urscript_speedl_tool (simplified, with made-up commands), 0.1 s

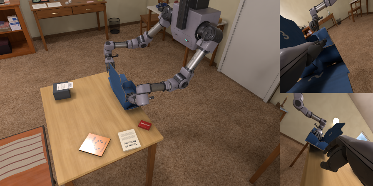R -210 890 1345, 14 82 -56, 20 -57 -80, 26, tips 15 26 125, 22 67 125, 5 67 125, -13 68 122, -33 69 110. L -8 943 1003, 2 98 22, 54 17 -82, 29, tips 55 -104 75, 30 -143 97, 5 -154 102, -20 -145 97, -44 -122 85. Base. Camera 1702, 1 64 77, 100 -2 0

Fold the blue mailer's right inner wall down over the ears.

right: speedl(in_tool([-0.008, -0.007, 0.005, 0.00, 0.00, 0.00]), a=5)
right: rq_move(185)
right: set_thumb([0.000, 0.000, 0.000])
right: set_index([0.000, 0.000, 0.000])
right: set_middle([0.000, 0.000, 0.000])
right: set_ring([0.000, 0.000, 0.000])
right: set_little([0.000, 0.000, 0.000])
left: speedl(in_tool([0.000, 0.000, 0.000, 0.00, 0.00, 0.00]), a=5)
left: rq_move(174)
left: set_thumb([0.000, 0.000, 0.000])
left: set_index([0.000, 0.000, 0.000])
left: set_middle([0.000, 0.000, 0.000])
left: set_ring([0.000, 0.000, 0.000])
left: set_little([0.000, 0.000, 0.000])
set_base([0.000, 0.000, 0.00])
